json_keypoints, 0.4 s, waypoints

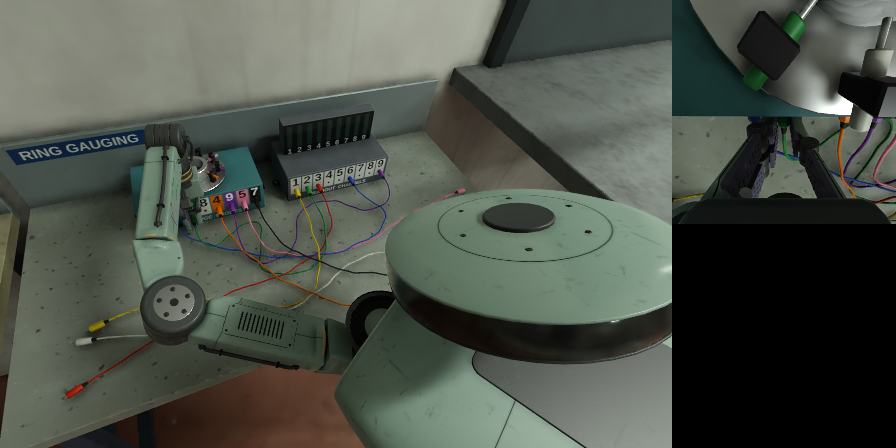R 786 -19 56, -1 0 -100, -50 -86 0, 13. Base. Camera 168 288 792, 34 -55 -76, -80 -60 8
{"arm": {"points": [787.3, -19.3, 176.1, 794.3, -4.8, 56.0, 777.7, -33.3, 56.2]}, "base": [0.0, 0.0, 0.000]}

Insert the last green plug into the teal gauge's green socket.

{"arm": {"points": [798.7, -26.3, 176.2, 803.7, -18.0, 56.2, 793.6, -35.5, 56.2]}, "base": [0.1, -0.2, 0.000]}
